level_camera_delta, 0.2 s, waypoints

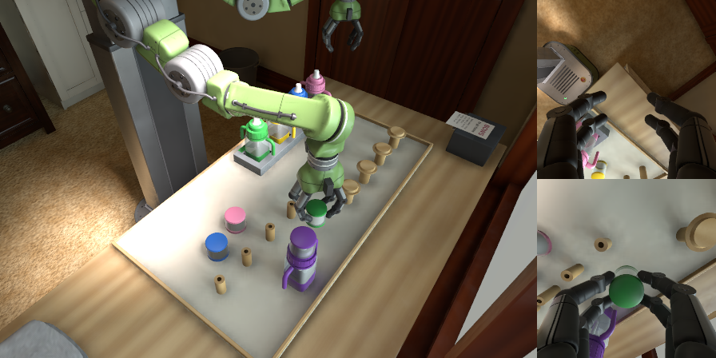R 105 669 547, 1 100 0, 97 -1 24, 29, tips 19 -23 145, 18 23 145, -18 23 145, -18 -23 145. L 238 609 1207, 0 100 0, 99 0 14, 56, tips 18 36 147, 18 -36 147, -18 -36 147, -18 36 147. Base. Camera 760, 0 72 69, 100 0 0

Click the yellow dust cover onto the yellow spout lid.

R484462528500496501485t500520492i500472488m500471487r500529487 L507496449500499500499t500500500i500500500m500500500r500500500
